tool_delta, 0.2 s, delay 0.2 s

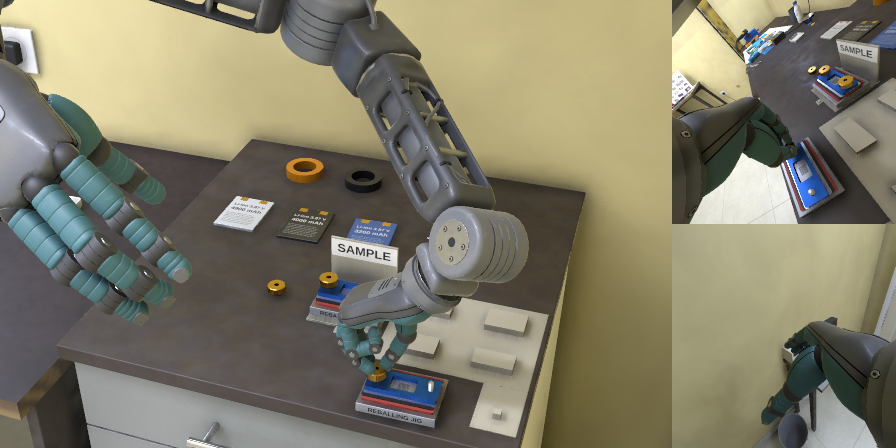R -111 304 485, 68 72 11, 25 -10 -96, 96, tips 15 -12 123, 21 106 124, 4 106 125, -13 107 122. L 43 693 817, -1 100 1, 92 1 -39, 3, tips 23 -39 123, 23 -60 125, 6 -53 122, -10 -43 56. Base. Camera 1547, 0 53 85, 100 1 0

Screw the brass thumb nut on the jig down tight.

R499500500 L500500501500500500509t493507500i501497500m500489503r500502506 B500500500
